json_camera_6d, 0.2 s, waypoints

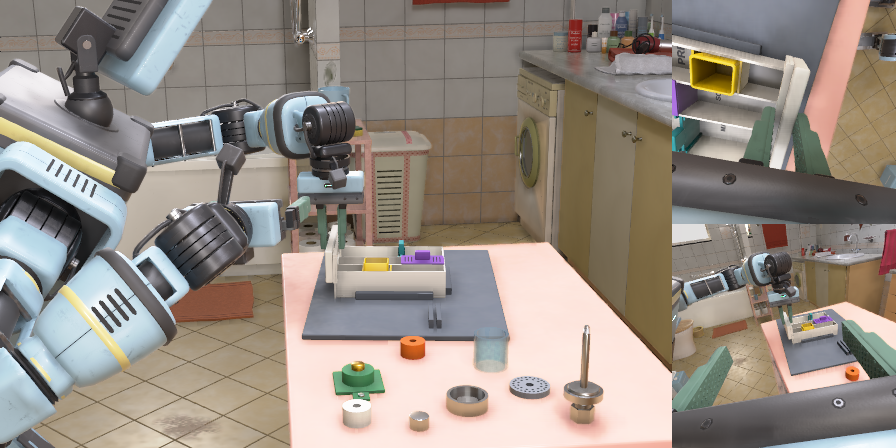R -98 -20 1221, 22 -21 95, 97 -4 -23, 110. L -5 30 1702, 3 96 28, -100 1 8, 20. Base. Camera 603, -2 -96 -28
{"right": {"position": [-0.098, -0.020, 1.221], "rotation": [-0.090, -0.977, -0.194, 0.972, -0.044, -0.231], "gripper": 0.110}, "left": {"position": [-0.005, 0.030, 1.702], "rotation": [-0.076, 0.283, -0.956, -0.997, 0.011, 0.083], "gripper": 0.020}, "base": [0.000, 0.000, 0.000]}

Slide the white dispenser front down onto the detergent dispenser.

{"right": {"position": [-0.098, -0.020, 1.221], "rotation": [-0.090, -0.977, -0.194, 0.972, -0.044, -0.231], "gripper": 0.110}, "left": {"position": [-0.006, 0.037, 1.705], "rotation": [-0.076, 0.291, -0.954, -0.997, 0.002, 0.080], "gripper": 0.010}, "base": [0.000, 0.000, 0.000]}
